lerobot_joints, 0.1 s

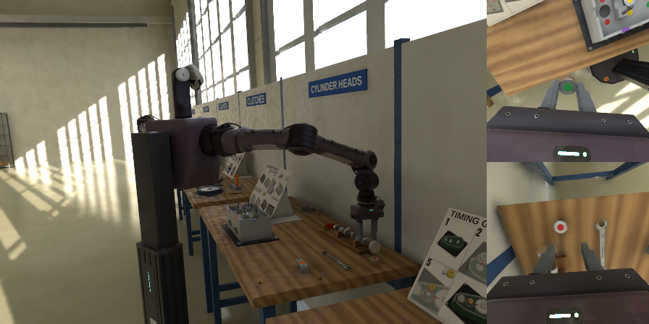R joints 100 81 -124 69 -68 10 19, 389 -617 104, 0 1 -100, -87 50 0, 47. L joints 128 70 -121 124 -80 13 86, 405 278 263, 7 -10 -99, -83 -55 -1, 31. Torso joints 808. Base. Camera -800 -1182 579, 70 70 -13, 70 -71 -6
{"right_j1.pos": 100.5, "right_j2.pos": 80.9, "right_j3.pos": -124.0, "right_j4.pos": 69.0, "right_j5.pos": -68.2, "right_j6.pos": 10.1, "right_j7.pos": 19.3, "right_grip.pos": 42, "left_j1.pos": 127.7, "left_j2.pos": 70.3, "left_j3.pos": -121.0, "left_j4.pos": 123.8, "left_j5.pos": -80.2, "left_j6.pos": 12.8, "left_j7.pos": 85.7, "left_grip.pos": 28, "t1.pos": 807.8, "forward.pos": 0.0, "left.pos": 0.0, "turn_left.pos": 0.0}

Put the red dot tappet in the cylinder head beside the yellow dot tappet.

{"right_j1.pos": 95.1, "right_j2.pos": 76.7, "right_j3.pos": -125.2, "right_j4.pos": 60.5, "right_j5.pos": -63.3, "right_j6.pos": 15.4, "right_j7.pos": 17.0, "right_grip.pos": 42, "left_j1.pos": 127.8, "left_j2.pos": 70.4, "left_j3.pos": -121.0, "left_j4.pos": 123.8, "left_j5.pos": -80.3, "left_j6.pos": 12.9, "left_j7.pos": 85.6, "left_grip.pos": 20, "t1.pos": 807.8, "forward.pos": 0.0, "left.pos": 0.0, "turn_left.pos": 0.0}
